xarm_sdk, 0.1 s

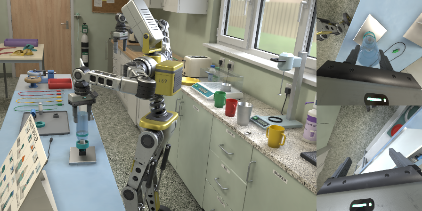R 363 -239 1249, 0 0 -100, 0 100 0, 110. L 157 507 1051, 0 0 -100, 52 86 0, 53. Base. Camera -654 1704 1595, 33 -89 -31, -93 -37 6
right.set_servo_cartesian([363.4, -239.2, 1249.5, 180.0, 0.0, 179.9])
right.set_gripper_position(850)
left.set_servo_cartesian([157.2, 506.7, 1050.9, -179.9, 0.1, 149.0])
left.set_gripper_position(410)
base.move(0.0, 0.0, 0.0)

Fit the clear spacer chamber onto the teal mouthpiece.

right.set_servo_cartesian([363.6, -239.1, 1250.2, 180.0, 0.1, 179.9])
left.set_servo_cartesian([156.1, 507.6, 1039.9, -180.0, 0.1, 148.9])
left.set_gripper_position(381)
base.move(0.1, -0.1, 0.0)
